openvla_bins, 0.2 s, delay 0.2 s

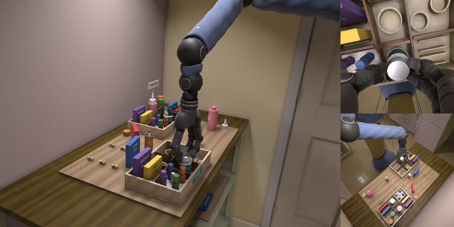R 52 145 963, -6 94 34, 65 -22 73, 35, tips 0 -29 176, 15 28 178, -15 28 178. Base. Camera 568, 5 -94 -34

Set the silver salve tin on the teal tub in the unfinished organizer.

128 121 126 128 128 128 72 128 126 128 128 130 128 128 130 128 128 128 128
